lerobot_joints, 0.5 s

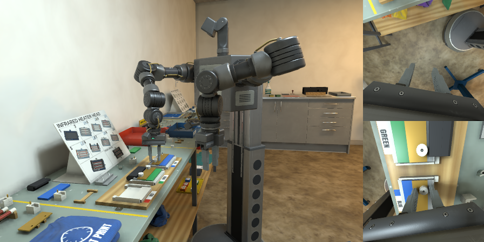R joints 95 -11 -124 85 -55 8 -54, 472 34 59, 0 0 -100, 87 -49 0, 30. L joints 110 65 -124 118 -73 0 -107, 412 438 147, 0 0 -100, -93 -37 0, 44. Torso joints 831. Base. Camera 869 1148 461, -43 -88 -18, -90 44 -2
{"right_j1.pos": 95.2, "right_j2.pos": -11.2, "right_j3.pos": -124.3, "right_j4.pos": 85.1, "right_j5.pos": -55.4, "right_j6.pos": 7.7, "right_j7.pos": -53.6, "right_grip.pos": 27, "left_j1.pos": 109.9, "left_j2.pos": 64.7, "left_j3.pos": -123.7, "left_j4.pos": 118.4, "left_j5.pos": -72.5, "left_j6.pos": 0.4, "left_j7.pos": -107.1, "left_grip.pos": 40, "t1.pos": 830.7, "forward.pos": 0.0, "left.pos": 0.0, "turn_left.pos": 0.0}

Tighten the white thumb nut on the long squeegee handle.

{"right_j1.pos": 95.1, "right_j2.pos": -11.0, "right_j3.pos": -124.2, "right_j4.pos": 85.5, "right_j5.pos": -55.3, "right_j6.pos": 7.3, "right_j7.pos": -114.6, "right_grip.pos": 27, "left_j1.pos": 109.9, "left_j2.pos": 64.7, "left_j3.pos": -123.7, "left_j4.pos": 118.4, "left_j5.pos": -72.5, "left_j6.pos": 0.3, "left_j7.pos": -107.1, "left_grip.pos": 40, "t1.pos": 830.9, "forward.pos": 0.0, "left.pos": 0.0, "turn_left.pos": 0.0}
